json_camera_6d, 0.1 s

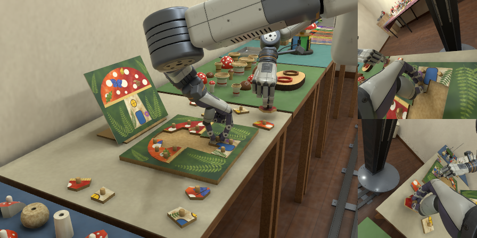R 305 -53 1246, 2 92 38, -30 37 -88, 4, tips 15 36 125, 24 55 126, 6 55 126, -10 41 61, -22 40 55. L 114 49 1058, 3 93 38, -98 11 -18, 11, tips 15 -31 124, 24 -57 126, 6 -58 125, -10 -42 61, -21 -40 55. Base. Camera 483, -2 -92 -38
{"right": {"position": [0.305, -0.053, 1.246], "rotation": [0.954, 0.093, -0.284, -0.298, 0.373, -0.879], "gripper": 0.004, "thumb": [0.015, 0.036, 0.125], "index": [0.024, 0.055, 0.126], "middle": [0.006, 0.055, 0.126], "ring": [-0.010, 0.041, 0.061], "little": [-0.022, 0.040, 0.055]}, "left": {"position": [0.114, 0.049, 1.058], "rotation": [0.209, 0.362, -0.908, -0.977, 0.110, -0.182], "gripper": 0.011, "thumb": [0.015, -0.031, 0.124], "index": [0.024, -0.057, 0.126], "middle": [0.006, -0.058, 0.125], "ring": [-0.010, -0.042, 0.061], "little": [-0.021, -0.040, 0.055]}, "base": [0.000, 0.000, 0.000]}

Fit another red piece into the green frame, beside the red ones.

{"right": {"position": [0.261, -0.059, 1.222], "rotation": [0.988, 0.038, -0.151, -0.154, 0.382, -0.911], "gripper": 0.000, "thumb": [0.015, 0.042, 0.123], "index": [0.023, 0.054, 0.125], "middle": [0.007, 0.051, 0.125], "ring": [-0.010, 0.041, 0.061], "little": [-0.021, 0.040, 0.056]}, "left": {"position": [0.113, 0.040, 1.051], "rotation": [0.209, 0.362, -0.908, -0.977, 0.110, -0.181], "gripper": 0.034, "thumb": [0.015, -0.022, 0.124], "index": [0.024, -0.070, 0.126], "middle": [0.006, -0.071, 0.125], "ring": [-0.010, -0.042, 0.062], "little": [-0.021, -0.040, 0.057]}, "base": [0.000, 0.000, 0.000]}
